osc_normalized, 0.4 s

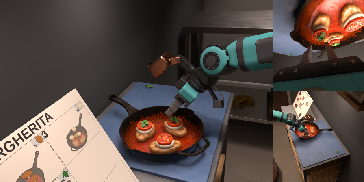R 743 65 92, 59 17 -79, -28 96 0, 42. Camera 294 636 518, 66 -61 -44, -71 -70 -8

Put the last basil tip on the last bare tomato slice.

[0.472, -0.327, -0.019, -0.009, 0.000, -0.205, 0.24]
